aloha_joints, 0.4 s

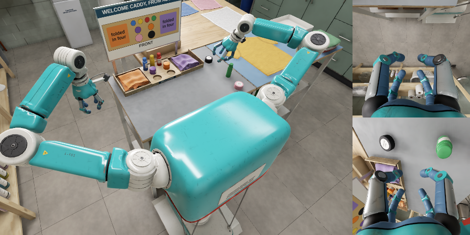R joints 104 100 -86 113 109 -69 -101, 461 -383 128, 35 20 -92, -69 72 -10, 51, tips 0 -32 123, 33 0 123, 0 32 124, -32 0 123. L joints 90 78 -55 107 -70 107 -82, 420 316 158, -1 -1 -100, -72 -70 1, 40, tips 0 27 123, 27 0 123, 0 -27 123, -27 0 123. Torso joints 324. Base. Camera -200 326 747, 53 -35 -78, -53 -85 2
[1.578, 1.367, -0.962, 1.866, -1.215, 1.866, -1.432, 0.32, 0.000, 0.027, 0.123, 0.027, 0.000, 0.123, 0.000, -0.027, 0.123, -0.027, 0.000, 0.123, 1.808, 1.747, -1.502, 1.975, 1.898, -1.197, -1.754, 0.41, 0.000, -0.032, 0.123, 0.033, 0.000, 0.123, 0.000, 0.032, 0.124, -0.032, 0.000, 0.123, 0.324, 0.000, 0.000, 0.000]

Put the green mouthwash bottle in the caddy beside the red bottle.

[1.578, 1.367, -0.962, 1.866, -1.215, 1.866, -1.432, 0.32, 0.000, 0.027, 0.123, 0.027, 0.000, 0.123, 0.000, -0.027, 0.123, -0.027, 0.000, 0.123, 1.753, 1.966, -1.505, 2.028, 1.986, -1.191, -1.951, 0.41, 0.000, -0.032, 0.123, 0.032, 0.000, 0.123, 0.000, 0.032, 0.124, -0.032, 0.000, 0.123, 0.324, 0.000, 0.000, 0.000]
